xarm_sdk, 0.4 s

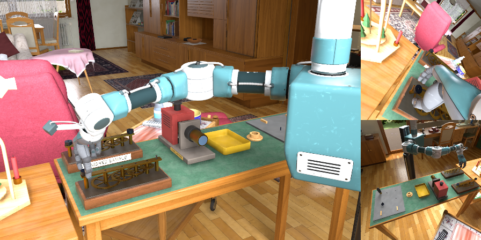R 638 126 92, 0 0 -100, 80 -60 0, 46, tips 15 16 124, 23 77 125, 6 77 125, -10 41 66, -21 39 60. Base. Camera 7 810 553, 41 -85 -34, -90 -44 -1
arm.set_servo_cartesian([638.0, 126.4, 91.8, 179.9, -0.2, 53.5])
arm.set_gripper_position(408)
arm.move_thumb(14.9, 16.1, 124.4)
arm.move_index(23.3, 77.0, 125.1)
arm.move_middle(6.5, 77.4, 125.3)
arm.move_ring(-9.6, 40.5, 65.7)
arm.move_little(-21.5, 38.7, 59.5)
base.move(0.0, 0.0, 0.0)

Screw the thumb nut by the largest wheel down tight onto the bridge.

arm.set_servo_cartesian([636.3, 126.4, 92.7, 180.0, -0.6, 98.5])
arm.set_gripper_position(414)
arm.move_thumb(15.0, 15.4, 124.4)
arm.move_index(23.3, 77.2, 125.1)
arm.move_middle(6.4, 77.0, 125.2)
arm.move_ring(-9.6, 40.6, 65.9)
arm.move_little(-20.9, 38.9, 58.8)
base.move(-0.1, 0.0, 0.0)
